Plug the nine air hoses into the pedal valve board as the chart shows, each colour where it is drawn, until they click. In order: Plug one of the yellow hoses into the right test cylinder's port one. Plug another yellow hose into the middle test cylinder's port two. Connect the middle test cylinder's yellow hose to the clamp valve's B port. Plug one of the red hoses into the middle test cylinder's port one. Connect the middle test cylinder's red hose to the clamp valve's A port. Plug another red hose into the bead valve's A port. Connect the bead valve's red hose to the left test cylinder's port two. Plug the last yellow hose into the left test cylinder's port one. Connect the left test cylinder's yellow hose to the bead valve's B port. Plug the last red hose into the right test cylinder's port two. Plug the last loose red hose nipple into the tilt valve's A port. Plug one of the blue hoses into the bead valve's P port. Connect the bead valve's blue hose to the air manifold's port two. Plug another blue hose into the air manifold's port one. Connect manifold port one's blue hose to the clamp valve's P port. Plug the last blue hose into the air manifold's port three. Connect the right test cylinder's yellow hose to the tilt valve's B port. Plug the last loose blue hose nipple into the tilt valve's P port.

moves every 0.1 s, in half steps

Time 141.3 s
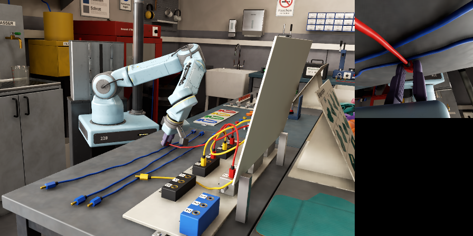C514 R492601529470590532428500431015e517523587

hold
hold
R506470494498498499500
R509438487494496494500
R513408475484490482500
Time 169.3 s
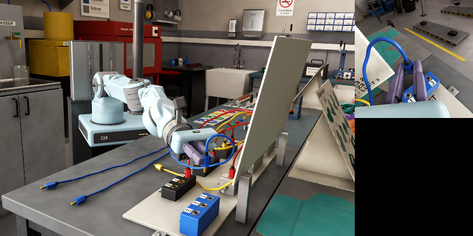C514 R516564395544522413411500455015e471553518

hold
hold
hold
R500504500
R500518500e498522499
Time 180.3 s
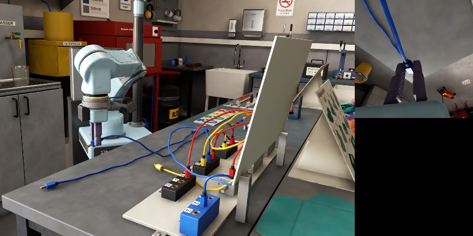C514 R452572443503600501552499415015e461531524

R543434521518542467500
R551438514515542467500
R554442509514540466500
R561448506511540463500e493492501
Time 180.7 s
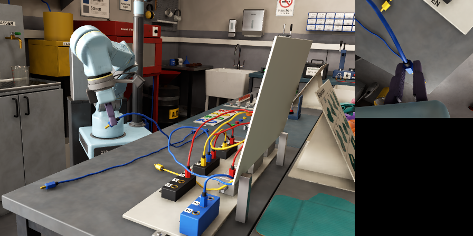C514 R463559446528596506523500403015e453528522

R564452500508542461500e508488511
R567458493504542463500e519488515
R567462486501542464500e527490517
R570466476499542463500e533492518
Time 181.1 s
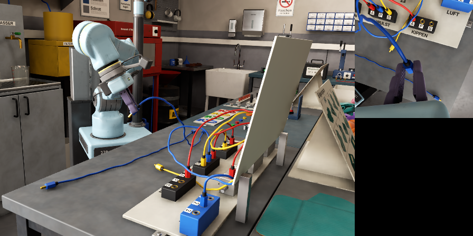C514 R477550444553585495492500400015e457526525

R571472466495542463500e536496517
R569478456492542464500e540504515
R571482450490542465500e542510514
R571486441485542465500e545516513
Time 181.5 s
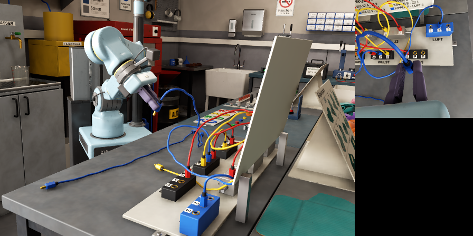C514 R492546434568568472462500408015e465527528

R571492436484542466500
R568500432480544469500
R568506432478544470500
R567520436477542471500
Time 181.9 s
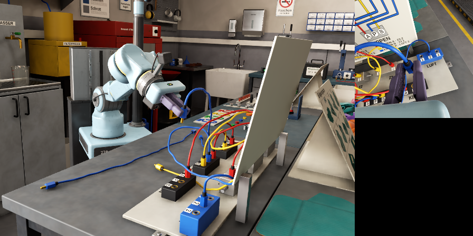C514 R507546420567546442435500424015e474532530

R563536439478538474500e547552505
R561564442484526484500e526572482
R554592447e492588459
R536608451e468594446
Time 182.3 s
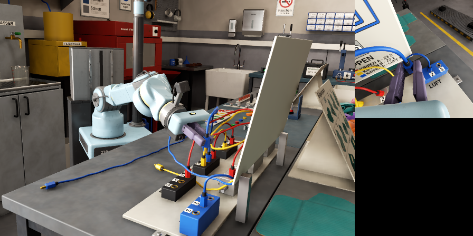C514 R519562408561534429424499435015e478547526

R525612459
R514596474
R505574487
R502538496
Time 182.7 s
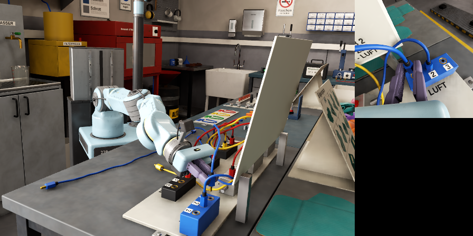C514 R521580403561534429424499435015e471562519

hold
hold
hold
hold
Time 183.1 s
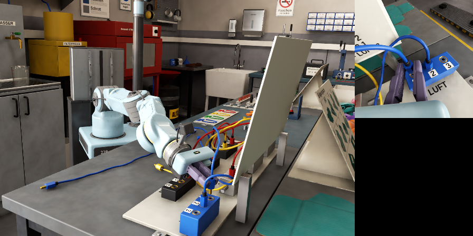C514 R521580403561534429424499435015e471563519

hold
hold
R500500500501500498500
R500504500503500499500
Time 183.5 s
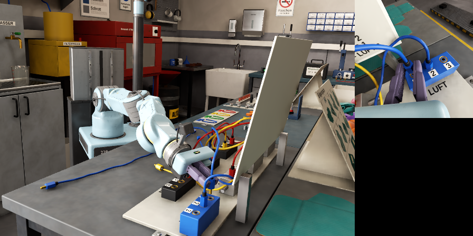C514 R521580403562534429424500435015e471563518

R502510501504500502500
R503512499504500502500
R503510499
R498512499
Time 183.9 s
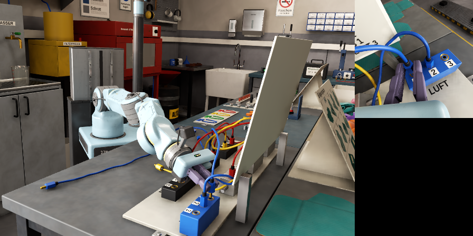C514 R522583402561536429424501435015e469565518

R500514500
R500512500
R500508500
hold
hold
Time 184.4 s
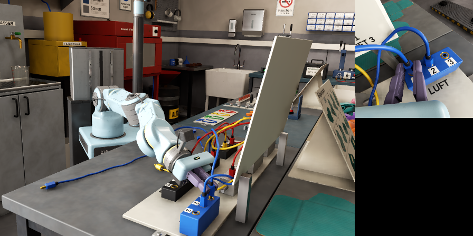C514 R521584402561535429424501435015e470565518

R500512500
R500522500
R500530500
R500532500
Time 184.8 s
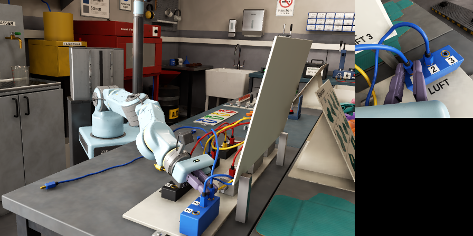C514 R521586402562534429424501435015e470566518

R500532500
hold
R500512500
R500502500
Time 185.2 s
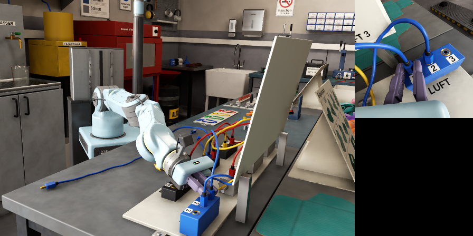C514 R521587402562535429424501435015e470567518

R500500500
hold
hold
hold
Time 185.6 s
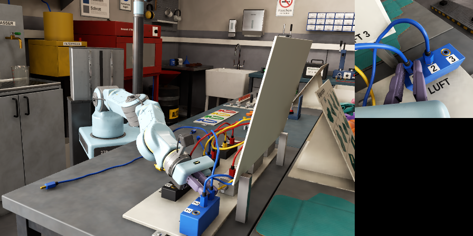C514 R521587402561535429424501435015e470566518

hold
hold
hold
hold
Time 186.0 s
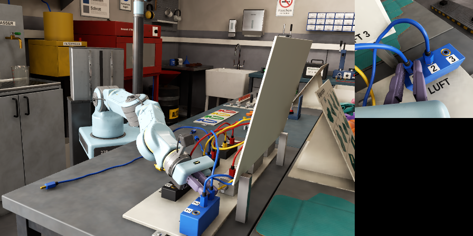C514 R521587402561535429424501435015e470566518

hold
R500500500502500501510
R500500500502500501506
R500500500500500500500
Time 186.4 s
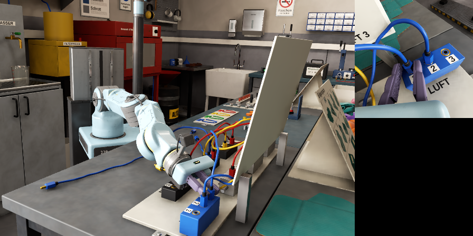C514 R521587402561536430424501435022e469567517

hold
hold
hold
R487482511e534474521
R475466521
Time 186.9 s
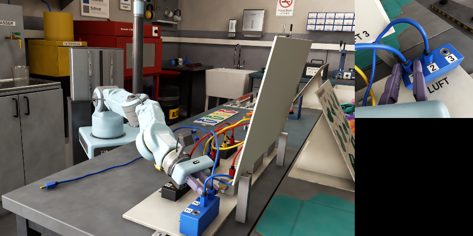C514 R520586403561536430424501435022e472565519

R469442524
R462416516
R459382512
R458370514e488430514
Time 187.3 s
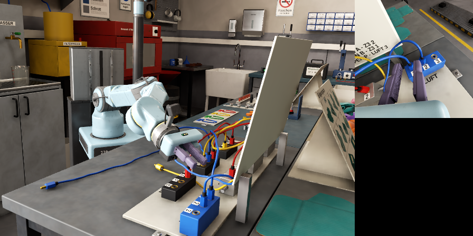C514 R513568407561536430424501434022e477549525

R451380519
R439410537
R426432553
R424460568504486505500e501428539
